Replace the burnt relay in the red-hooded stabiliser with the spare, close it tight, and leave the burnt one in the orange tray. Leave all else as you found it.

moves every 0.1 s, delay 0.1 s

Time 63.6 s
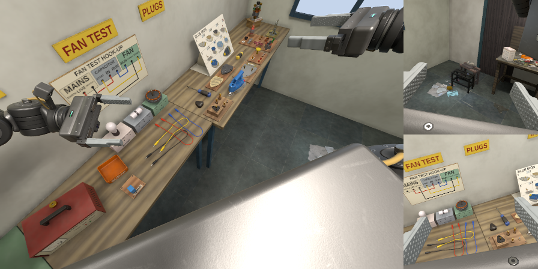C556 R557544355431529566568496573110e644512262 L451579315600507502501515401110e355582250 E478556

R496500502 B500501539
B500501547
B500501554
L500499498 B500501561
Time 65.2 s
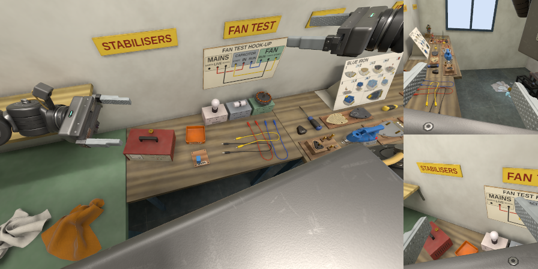C556 R557544355431529566568496573110e645512265 L451579314600507502501515401110e355582247 E478557

R502499499 B499501551
B499501542
B499501534
B500501524
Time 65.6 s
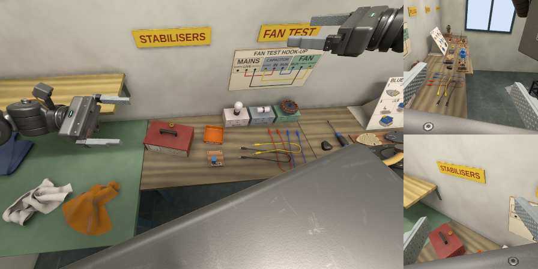C556 R557544355431529566568495573110e645512263 L451579314600507502501515401110e356582249 E478557

R501500500 L501500501 B500501515
R502500500 L502500501
R502500499
hold
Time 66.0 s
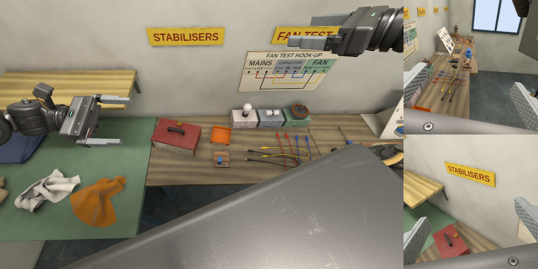C556 R558544355431529566568496573110e646512260 L451580315600507502501515401110e356582251 E478556

hold
hold
hold
hold
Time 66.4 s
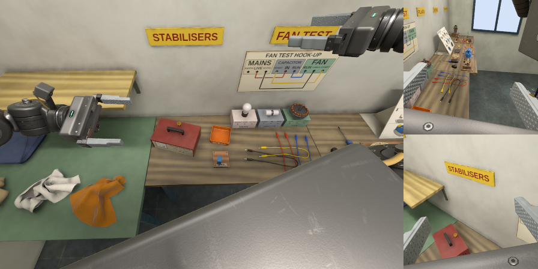C556 R558544355431529566568496573110e645512261 L451579315600507502501515401110e356582251 E478557

hold
hold
B502500502
B511500511
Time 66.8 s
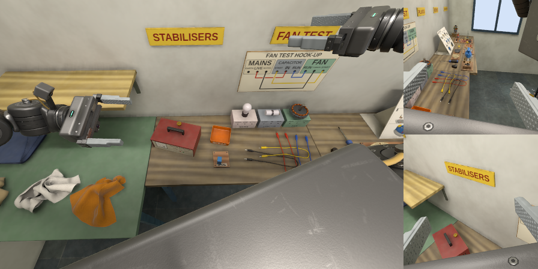C556 R558544355431529566568496573110e645512261 L451579315600507502501515401110e356582251 E478556

B522500523
B528500524
B521500511
hold
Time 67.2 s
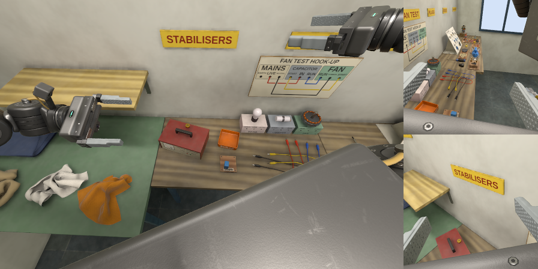C556 R558544355431529566568495573110e645512261 L451579315600507502501515401110e356582251 E478557

hold
hold
hold
hold
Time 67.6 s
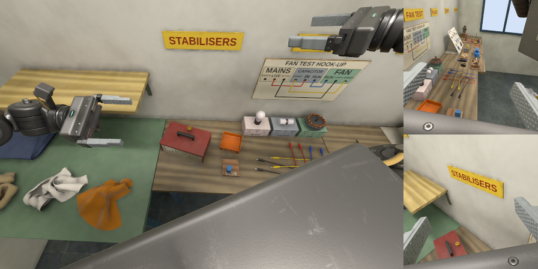C556 R558544355430528566568495573110e644512262 L451579315600507502501515401110e355582252 E478556

hold
hold
hold
hold
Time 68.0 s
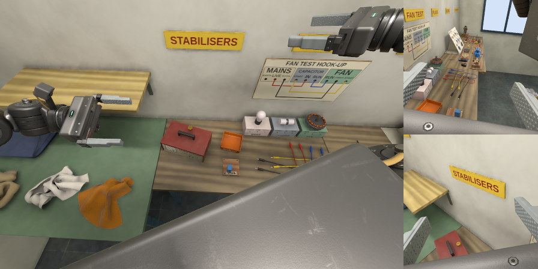C557 R558544355431529566568496573110e647512259 L451580314600507502501514401110e357582250 E479556

hold
hold
R497503504498501501460 L498504503499499501500
R496507507496502502460 L498508503498497502500
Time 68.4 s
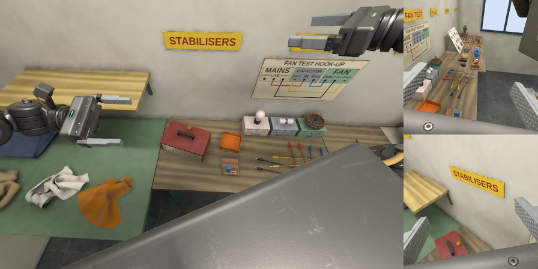C556 R558544355431529566568496573110e645512262 L451579315600507502501515401110e356582252 E478557

R498512508493503505460 L500513501496494504500
R499516508491505507460 L502517500494491506500
R498522510487506509460 L503523500492488508500
R495527513485507510465 L502528501491486510500
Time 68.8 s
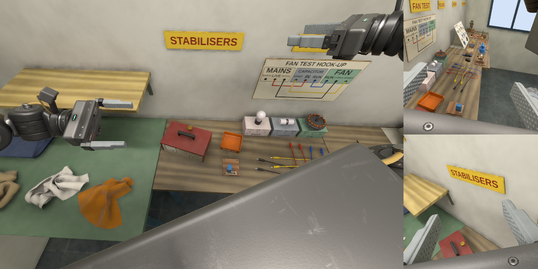C556 R557549358432531566571508570066e646514267 L451585315599514510509509401110e355583248 E478556

R492530515484507510500 L500531502491486510500
R490530514483507510500 L499530503491486510500
R489531513483507510500 L500530502490486511500
R487532511483507509500 L501530501490485511500
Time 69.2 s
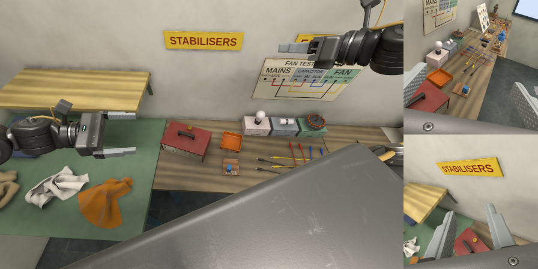C556 R554560363433536565574533558038e646519279 L452597316592529526528499404110e354584243 E478556

R485533510482507508500 L501531500490485511500
R483533510482507508500 L500530501491485511500
R480534509482507507500 L500530501491486511500
R478535508482507506500 L499530501491486510500
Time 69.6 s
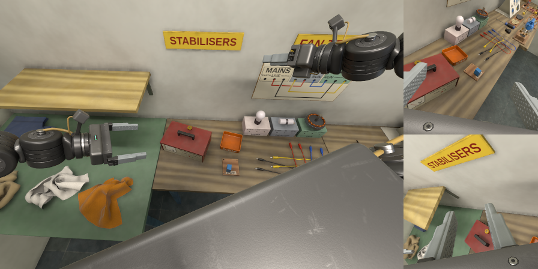C556 R547574367435544562574553541038e645531295 L452609316580546539547492412110e355586244 E478557

R477535507481507505500 L499530500490486510500
R477535505481507505500e480591544 L500531500490485510500
R475535504481508504500e468580546 L500530500490485511500
R472536502481507503500e462560544 L499530499490485511500
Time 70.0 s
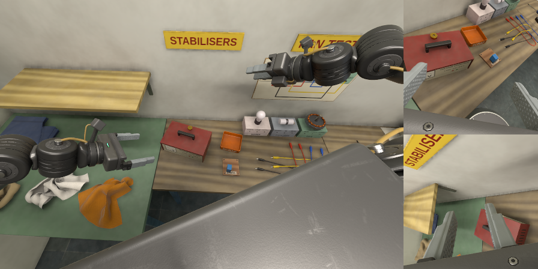C556 R538587370436554555572567518038e638562311 L452621316564561546565489425110e358588250 E478557

R469536500481507501500 L498529499490486511500
R469536498480507500500 L498530498491486510500
R468535497481508499500e457519538 L498529498491486511500
R468536496481509498500e459508536 L498530498490485511500
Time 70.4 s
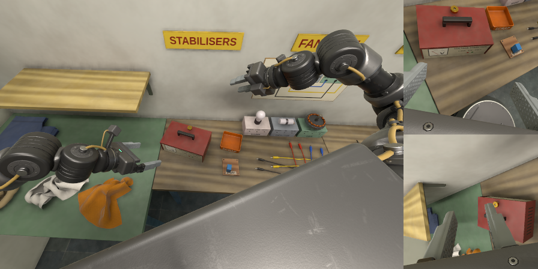C556 R526601370440566545571570493038e622576327 L451632316545575548580490440110e364588260 E478557

R469535495482509496500e459500535 L499528499490485511500e526493541
R469536494482509495500e457498534 L499529498490486510500e528488541
R469535493483510494500e455495532 L499525498492487510500e527483542
R469534492484511493500e452492531 L498521497493489508500e525480536
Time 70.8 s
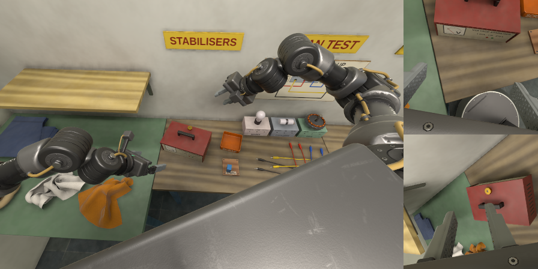C556 R514616368448579534572561468038e605576340 L451644315525586544590495458110e374585276 E478557

R470532492485512492500e449489529 L498515498495492506500e520483527
R472532493487512490500e447487527 L498510498496495504500e514488517
R474529495489513489500e444484524 L499505499e508492509
R476527497491514488500e442483521 L500501499499499501500e503495505
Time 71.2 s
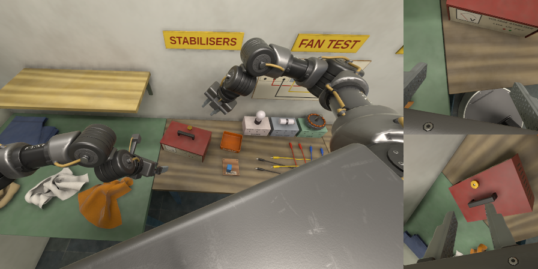C556 R502629365463589525571545446038e584571351 L450649314514590540595500467110e380579283 E478557

R478524500494515488500e441483516 L500500499e501499502
R480522503497515488500e441485512
R481523507500513489500e446486508
R481526509501511491500e450489504
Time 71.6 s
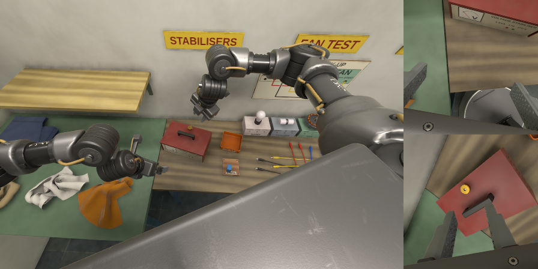C556 R494638366483596524564529429038e562565356 L450649314513591540595500468110e381579284 E478556

R483530510501508494500e459492501
R486530509501504497500e469496499
R490526507501502499500e481498499
R494517505e489500499
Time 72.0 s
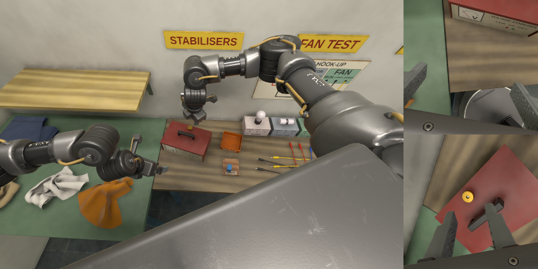C556 R488650370493596526560525424038e549563356 L451649314514591540595500468110e381579284 E478557

R497509502
hold
hold
hold
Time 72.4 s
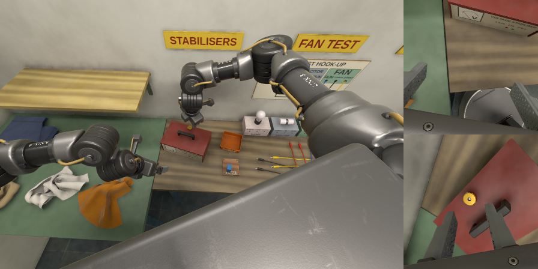C556 R486653371493596527559526423038e547563356 L450649314513591540595500468110e381579284 E478556

hold
R499504502498500499500
R498509503495500499500 L500500500
R495518506490500497500
R494525508486501496500
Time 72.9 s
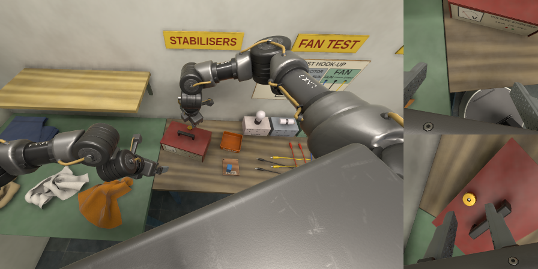C556 R486656371494597522559522422038e544565355 L450649315513591540595500468110e380579284 E478556

R493530508484501496500
R494530508486501497500
R496526505491500498500
R498521503495500499500
